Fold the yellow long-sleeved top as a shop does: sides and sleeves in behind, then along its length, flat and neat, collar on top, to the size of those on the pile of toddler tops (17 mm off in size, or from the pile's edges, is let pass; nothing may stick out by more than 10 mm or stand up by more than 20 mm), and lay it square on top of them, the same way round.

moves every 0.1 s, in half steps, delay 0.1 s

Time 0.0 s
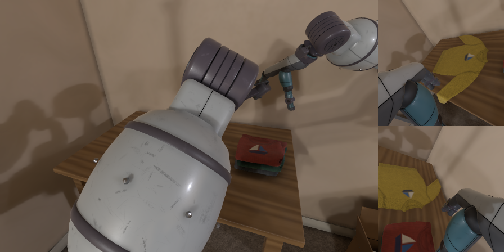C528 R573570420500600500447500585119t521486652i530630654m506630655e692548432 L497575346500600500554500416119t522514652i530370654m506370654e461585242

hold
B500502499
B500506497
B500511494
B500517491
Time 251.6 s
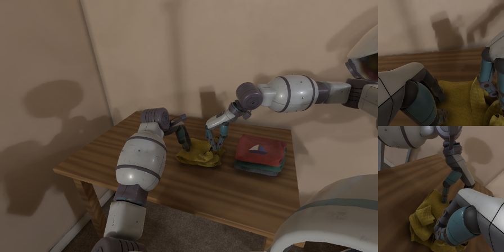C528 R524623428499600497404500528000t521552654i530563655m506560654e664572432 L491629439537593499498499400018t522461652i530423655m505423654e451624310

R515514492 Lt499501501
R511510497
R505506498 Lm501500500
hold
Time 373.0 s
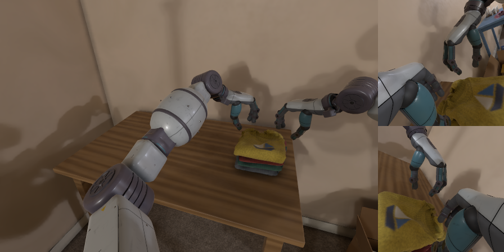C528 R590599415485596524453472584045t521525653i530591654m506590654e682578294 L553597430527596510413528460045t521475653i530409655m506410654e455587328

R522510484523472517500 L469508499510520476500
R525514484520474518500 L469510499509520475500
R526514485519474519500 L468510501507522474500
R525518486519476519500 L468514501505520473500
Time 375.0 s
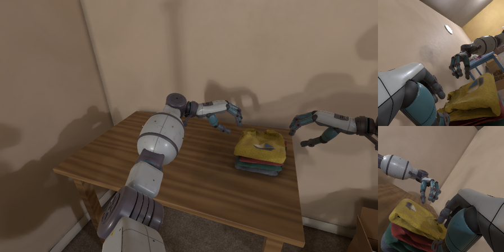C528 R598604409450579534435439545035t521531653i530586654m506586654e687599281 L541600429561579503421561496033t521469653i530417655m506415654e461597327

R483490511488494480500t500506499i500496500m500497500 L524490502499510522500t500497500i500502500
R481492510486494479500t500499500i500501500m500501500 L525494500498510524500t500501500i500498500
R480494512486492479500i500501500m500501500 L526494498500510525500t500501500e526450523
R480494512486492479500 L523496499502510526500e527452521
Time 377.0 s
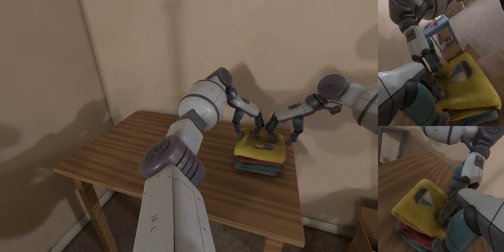C528 R586611416495600502409495542035t521531653i530586654m506586654e663574309 L555610429503600500402503519030t522467653i530417654m506416654e485575338

hold
Ri500500501
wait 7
Ri500500499
hold
hold
R500504500501500503500t500501500i500498500m500498500 L502502501t500499500i500501500m500502500
R499504502503500506500t500504500i500497500m500496500 Lt500496500i500504500m500505500
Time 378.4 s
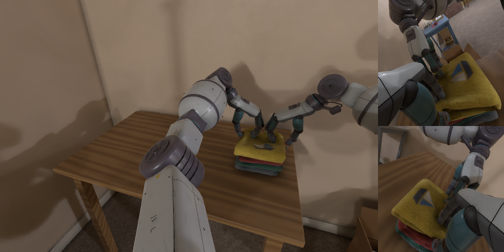C528 R586611416494600502410494542034t521531653i530585654m506585654e663575308 L555610429503600500402503519030t522467653i530417654m506417654e485575338

R497504501503500506500i500496500m500496500 L502502501
R496504503504500505500t500504500i500496500m500496500 L502502501498500499500t500496500i500504500m500505500
R495504502t500503500i500496500m500495500 Lt500497500i500504500m500505500
R494502503t500503500i500496500 L501500498t500497500i500504500m500505500
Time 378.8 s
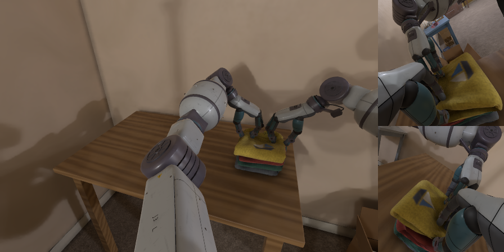C528 R585612417491599505410490542025t521535653i530581654m506580654e664577307 L556610429504600499402504519020t522462653i530422654m506423654e486575338

R494500503t500503500i500496500m500495500 L503500499t500497500i500504500m500505500
R494502503t500503500i500496500m500495500 Lt500496500i500504500m500505500
R494502503t500504500i500496500m500495500 Li500505500m500505500
R494500503i500496500m500495500 L503500499t499496500i500505500m500505500
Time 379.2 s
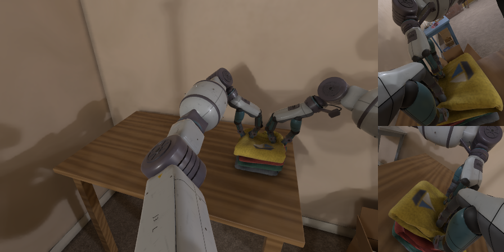C528 R584612417491599505410490542016t522539653i530575654m506574654e663577308 L556610429504600499402504519011t522459653i530427655m506429655e486575338

R495500502t500504500i500496500m500495500 Lt499496500i500505500m500505500
R496500503t500504500i500496500m500495500 Lt500496500i500505500m500506500
Rt500504500i500496500m500495500e499492502 Lt500495500i500505500m500506500
R497502501t500504500i500496500m500495500 Lt500495500i500506500m500507499
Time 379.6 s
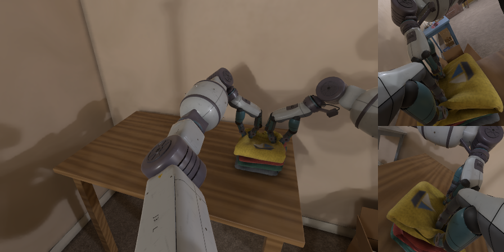C528 R583612418491599505410490542006t522543653i530571654m506568655e662576309 L556610429504600499402504519003t521456654i530432655m506434656e486575338

Rt500505500i500496500m500494500 Lt500494500i500507500
R500502500t500505500i500495500m500494499 Lt500493500i500507499
Rt500506500i500495500m500494499 Lt500492498
Rt500502499i500494499 Lt501485495i499511496m500506497
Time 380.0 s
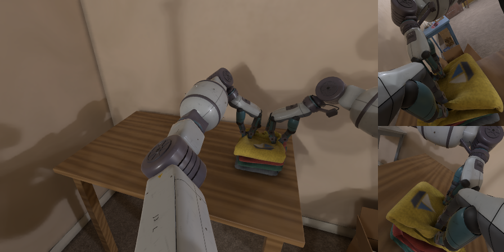C528 R583611418491599505410490542002t521544654i530568656m505564656e662576309 L556610429504600499402504519000t521455655i531434656m506437655e486575338

Ri500492499m500497499 Lt502479492i498515494m501508496
Rt501511497i500493498m501495498 Lt502478492i498516494
Rt501518495i499490496m501494497
Rt502523493i499488495m501492496 Li500516494
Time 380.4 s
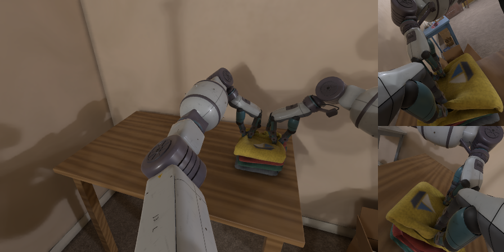C528 R583611418491599505410490542001t521543654i530565655m506564656e662576309 L556610429504600499402504519000t521454654i529435656m506438655e486575338

hold
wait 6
R500498500 L500498500
R500492500 L500492500
R500484500 L500486500
